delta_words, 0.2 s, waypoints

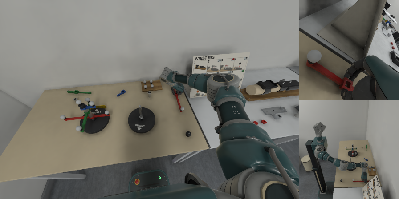R 208 610 536, 0 100 1, 100 0 8, 20, tips 15 29 124, 23 64 125, 7 65 125, -10 40 58, -21 39 53. Base. Head -8 52. Camera 632, 0 79 61, 100 0 0

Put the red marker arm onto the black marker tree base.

R left 9 up 36 near 3 ccw 2 close 15t503525491i498487496m499488496r499501498l500500499 B500500500 E500500
